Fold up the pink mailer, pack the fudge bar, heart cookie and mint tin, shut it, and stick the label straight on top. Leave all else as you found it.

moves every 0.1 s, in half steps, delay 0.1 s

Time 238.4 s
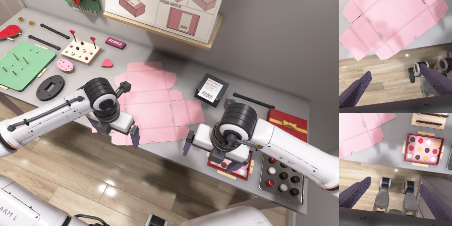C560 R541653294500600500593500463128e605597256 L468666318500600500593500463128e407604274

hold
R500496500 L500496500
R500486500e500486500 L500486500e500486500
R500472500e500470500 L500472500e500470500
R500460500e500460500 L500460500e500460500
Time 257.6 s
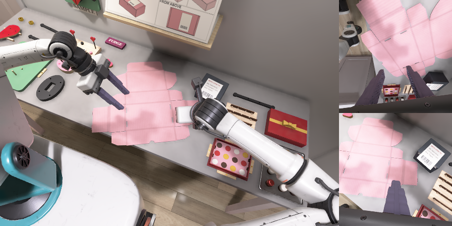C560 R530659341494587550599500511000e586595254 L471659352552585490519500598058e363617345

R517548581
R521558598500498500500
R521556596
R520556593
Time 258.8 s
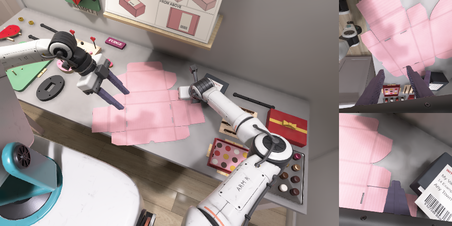C560 R536696385493587549599501513000e568612287 L471659352552585490519500598058e363617346

R503508474500506498500
R505504464500510500500
R504506458498514500500
R503506450498518500500
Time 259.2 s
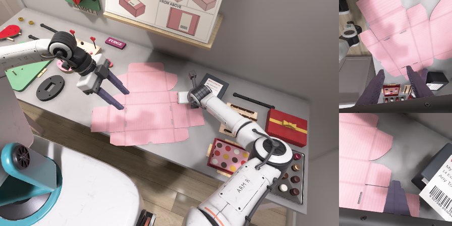C560 R536699381496586551600500509000e570613284 L471659352552585490519500598058e363617345

R502508444498520500500
R502508440498520500500
R500508439496520501500
R498510437496522501500
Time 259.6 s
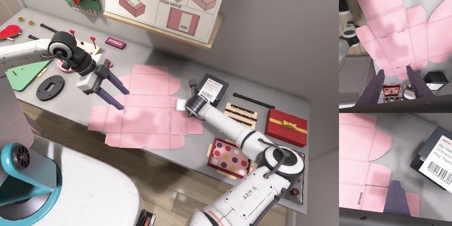C560 R536698371503586552600500495000e574613278 L471659352552585490519500598058e363617345

R500506443496522501500
R502492468491520505500
R504476497487520510500
R501472510484524514500
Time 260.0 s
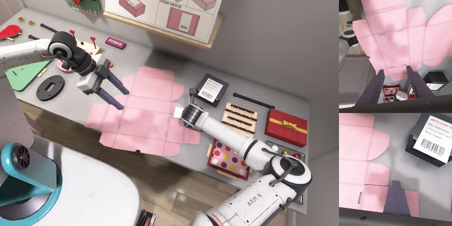C560 R537698360509587548598502479000e577614274 L471659352552585490519500598058e363617345

R499482506482526516500
R502488502482528516500
R502490500482528516500 L502504502
R502492500482530514500 L511524510
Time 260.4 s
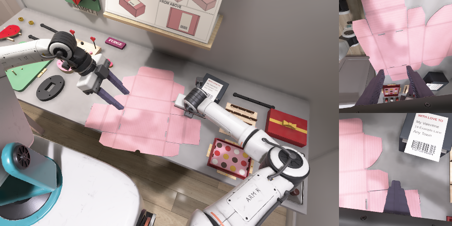C560 R537693362507593535591508460000e574611279 L471659352552585490519500598058e363617345

R502492500482530512500 L520544519
R502490500480530511500 L525554524
R502490500481530509500 L525554524
R502488502481530508500 L525554524500498500500
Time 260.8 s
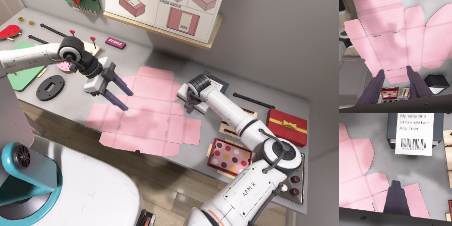C560 R537691362504598520579510440000e571610284 L474667356552585490519500598058e367621346

R502490500481530508500 L525556524
R502490500481530508500 L525554524
R502490500481528506500 L523550521
R500492500490518503500 L514530514
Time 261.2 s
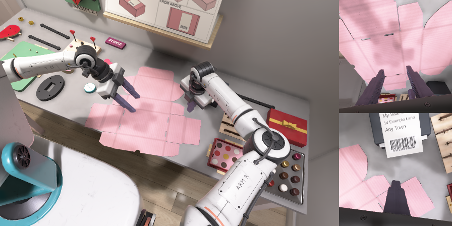C560 R538689362500600505563504422000e566610290 L480679361552585490519500598058e373626347

R500498500 L503510504
hold
hold
hold
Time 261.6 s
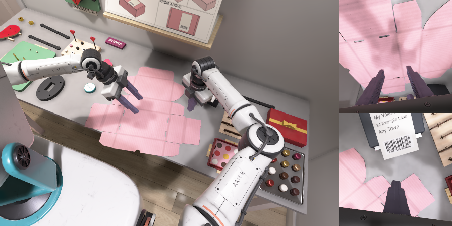C560 R538688362499600500556501417000e564610292 L482683362552585490519500598058e375628347

hold
R498532512498494498500 L512532500500496500500
R497562522498492498500 L522564499500494500500
R496564518498494500500 L518572500500494500500
R499546508 L506558501
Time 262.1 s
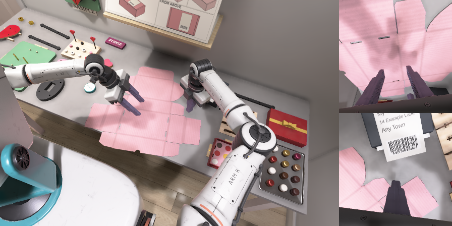C560 R537695364500600499559499419000e560613295 L484690362552585491516500599058e377631346

R500522502 L498546500
R498508502 L492538501
R490506503 L492528501
R481504504
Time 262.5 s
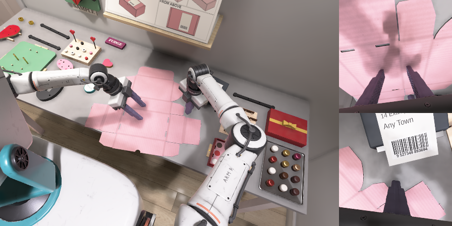C560 R537700365500600500560499420000e558616296 L485698362554584492515500599058e378635345

R479500503501498504500
R487496504501498510500
R488490502503500523500
R485484504505500535500
